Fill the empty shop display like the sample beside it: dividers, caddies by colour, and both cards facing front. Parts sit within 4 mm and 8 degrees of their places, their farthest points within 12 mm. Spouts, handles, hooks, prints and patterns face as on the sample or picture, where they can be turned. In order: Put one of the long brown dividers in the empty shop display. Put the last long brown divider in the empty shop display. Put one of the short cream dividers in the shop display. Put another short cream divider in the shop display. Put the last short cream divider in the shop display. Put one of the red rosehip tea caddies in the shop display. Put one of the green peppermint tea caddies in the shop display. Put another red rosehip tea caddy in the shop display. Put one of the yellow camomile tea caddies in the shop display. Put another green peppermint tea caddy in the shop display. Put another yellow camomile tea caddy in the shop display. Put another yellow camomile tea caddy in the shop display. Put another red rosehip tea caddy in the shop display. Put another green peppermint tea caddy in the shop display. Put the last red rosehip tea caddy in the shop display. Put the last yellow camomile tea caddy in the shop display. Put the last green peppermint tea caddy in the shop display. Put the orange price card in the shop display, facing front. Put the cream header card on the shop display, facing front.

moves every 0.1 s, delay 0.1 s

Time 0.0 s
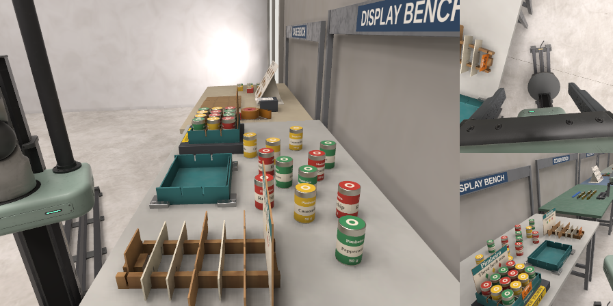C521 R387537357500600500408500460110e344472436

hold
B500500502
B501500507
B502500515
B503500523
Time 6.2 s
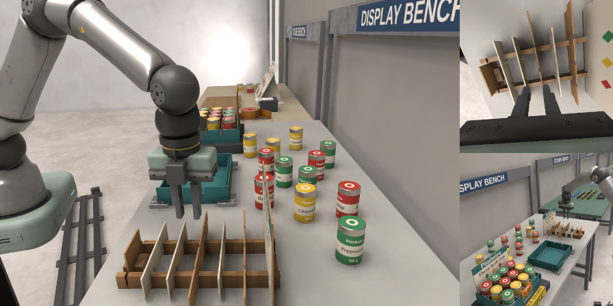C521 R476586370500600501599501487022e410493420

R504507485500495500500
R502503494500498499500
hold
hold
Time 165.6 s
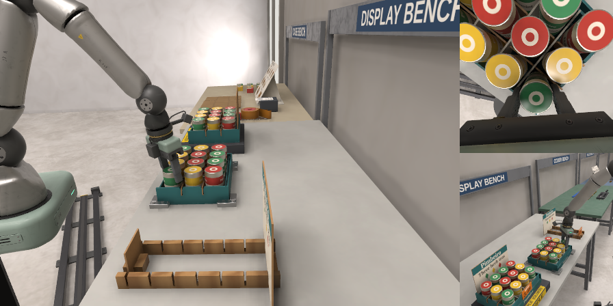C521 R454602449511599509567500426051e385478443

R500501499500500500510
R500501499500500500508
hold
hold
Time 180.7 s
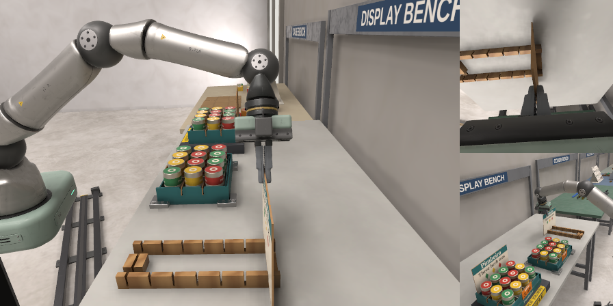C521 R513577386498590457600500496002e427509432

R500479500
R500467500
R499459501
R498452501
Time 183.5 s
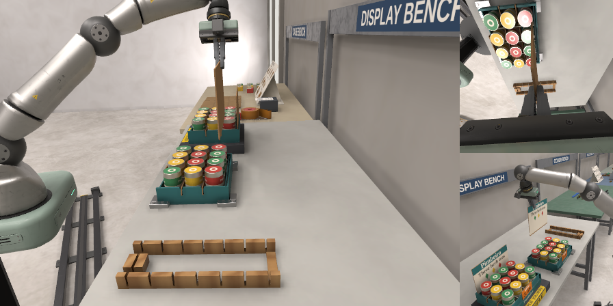C521 R492532479498591458600500495002e414505468

R502550503
R500546501e490493505
R500539500e494498506
R500528500e498500503
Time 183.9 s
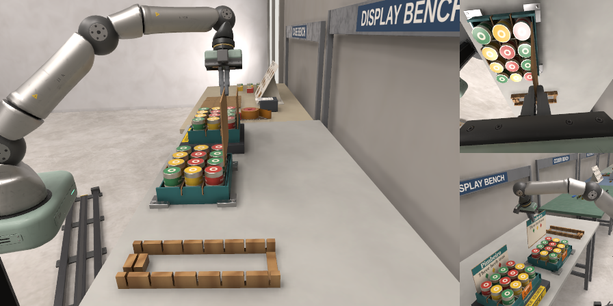C521 R493553482498591459600500495002e412504470

R500516499
R500507500
hold
hold
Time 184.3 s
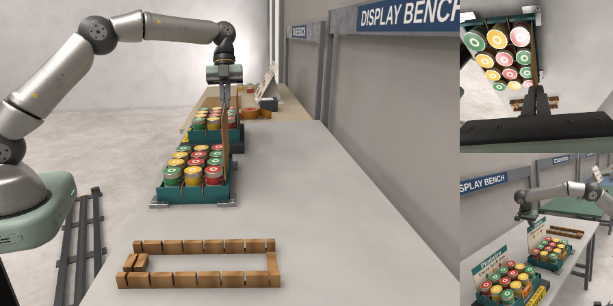C521 R493561481498591459600500495002e411504470

hold
R500501500
R500503500
R500505500
R500506500
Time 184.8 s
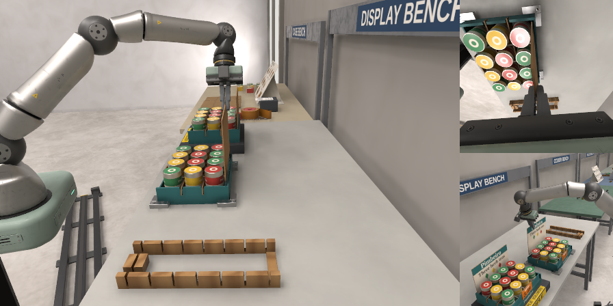C521 R493562482498591459600500495002e411504471

R500506500
R500505499
R500503497
R500501497499501499500
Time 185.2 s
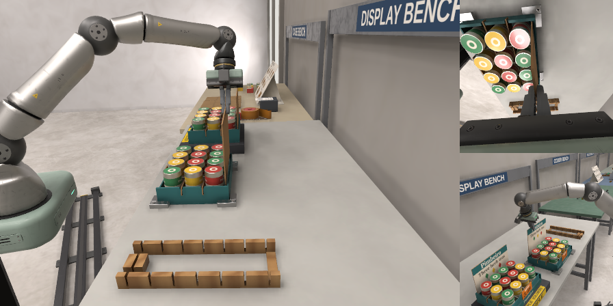C521 R493565481498591459600500495002e411504471

R500501500498501500500
R500503503498500500500
R501503503498500500500
R502502502
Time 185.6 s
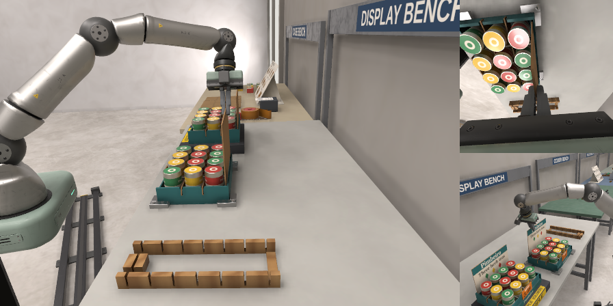C521 R493566481498590457600500495002e411505471

R503502501
R502503500
R501505500
R500506500
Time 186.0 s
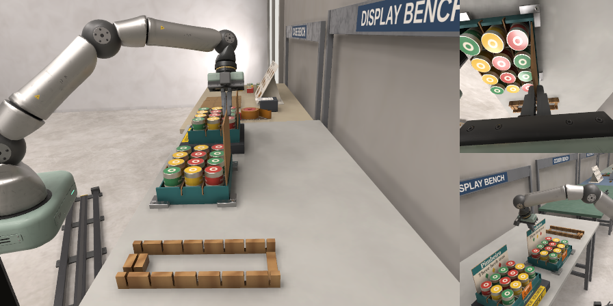C521 R494567482498590457600500495002e412506472

R500507500
R500507500
R500507500
R500507499
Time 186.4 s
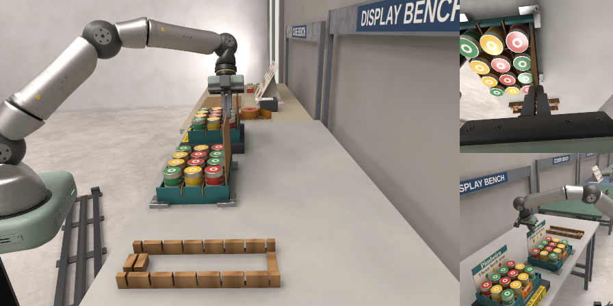C521 R494569482498590456600500495002e412507473

R500508499
R500508499
R500507500
R500507500
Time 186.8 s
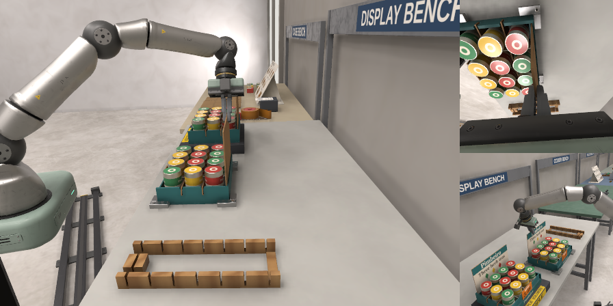C521 R494571482498590456600500495002e412507473

R500507500
R500507499
R500508499
R500508499
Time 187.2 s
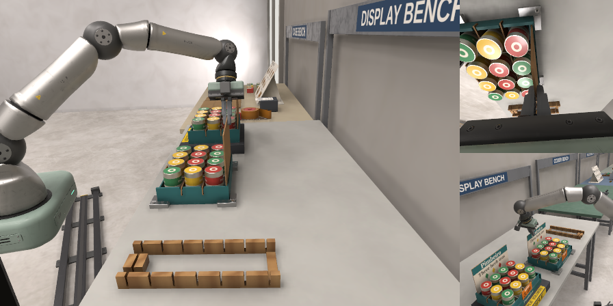C521 R494574482498590456600500495002e413507473

R500507500
R500507500
R500507499
R500506499
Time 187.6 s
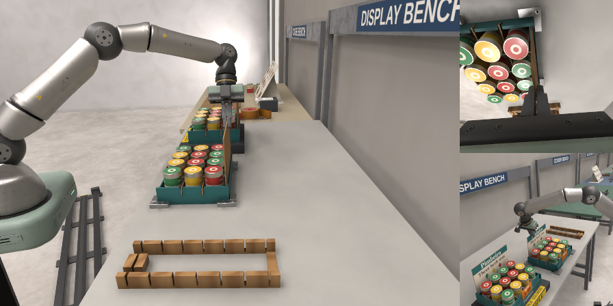C521 R494576482498590456600500495002e413508473

hold
hold
hold
R500501499500500500520
hold
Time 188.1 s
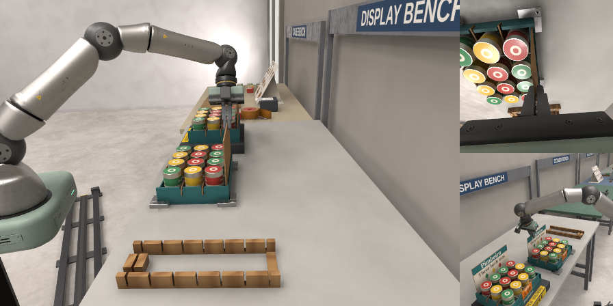C521 R494577482498590456600500495002e413508473

R500501500
hold
R500498500
R500494500
R500487500
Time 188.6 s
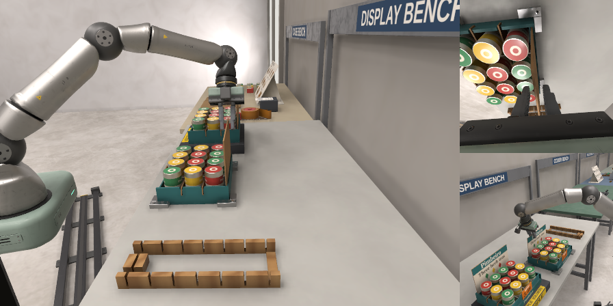C521 R494577482498590456600500495022e413508473

R499477500
R495469500
R488467501
R479472503
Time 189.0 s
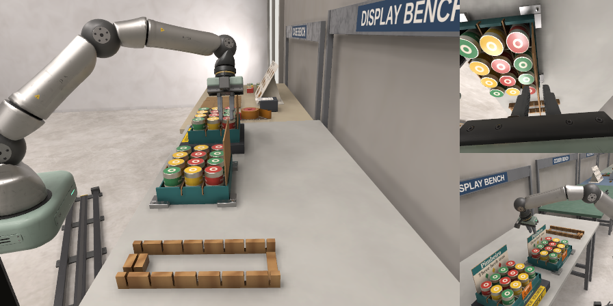C521 R493568482498590456600500495022e411505472

R467482503
R460492503500500500538
R460499503
R467502503
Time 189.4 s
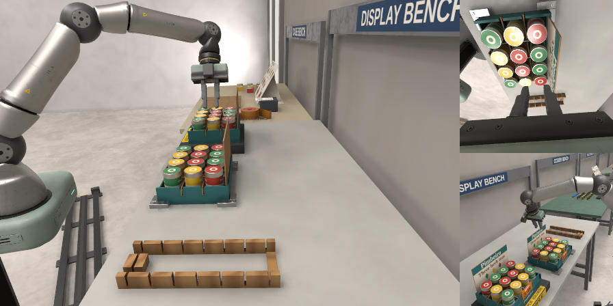C521 R480560483498590457600499495040e400494469

R478502502
R488501501500500501500
R495501501
hold
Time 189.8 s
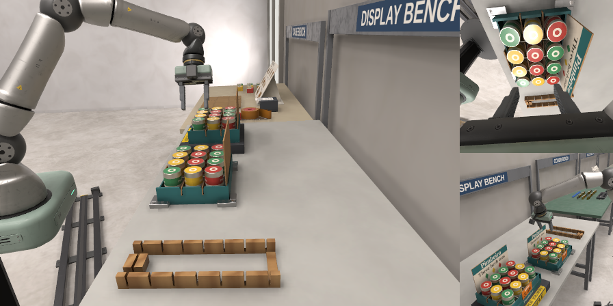C521 R469560483498590456600499495060e392488467

hold
hold
hold
hold
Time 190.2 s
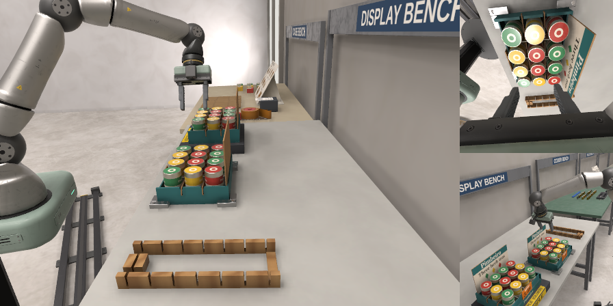C521 R469560483498590456600500495060e392488467

hold
hold
hold
hold
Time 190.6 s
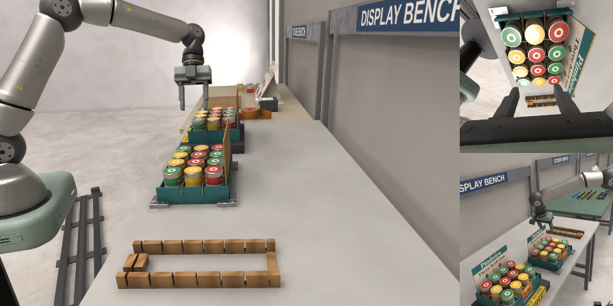C521 R469560483498590456600500495060e392488467

done
